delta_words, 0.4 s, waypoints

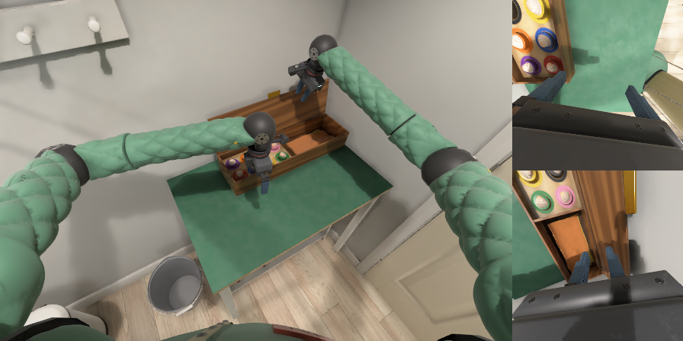R 181 525 826, -16 95 28, -47 -32 82, 30. L 9 612 477, 0 100 0, 27 0 -96, 110. Base. Head 2 50. Camera 813, 0 77 63, 100 0 0

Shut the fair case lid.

R left 65 up 12 away 11 tipaway 4 tipleft 2 L left 53 up 10 near 58 cw 4 B500500500
